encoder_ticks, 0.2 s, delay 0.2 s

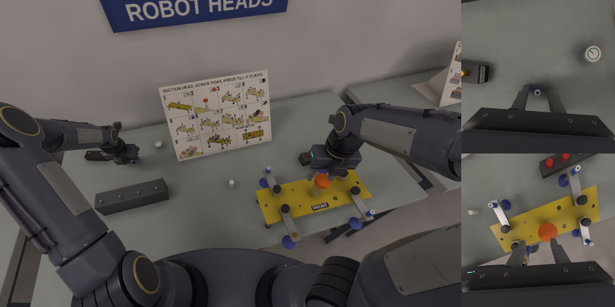R joints -47 11 -51 118 -15 55 5, 359 -249 1066, 0 -1 -100, 1 -100 1, 50. L joints 30 44 3 89 -29 26 -5, 524 419 876, 25 1 -97, 4 -100 0, 38. Torso joints 592. Base. Head 1 54. Camera 46 3 1597, 59 1 -81, 3 -100 0
1511,2173,1468,3392,1883,2669,2104,50,2390,2553,2079,3063,1717,2347,1995,38,592,0,0,2048,2065,2659

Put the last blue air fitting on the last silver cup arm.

1512,2174,1469,3392,1883,2669,2104,50,2393,2554,2082,3059,1719,2353,1992,0,592,0,0,2048,2065,2659
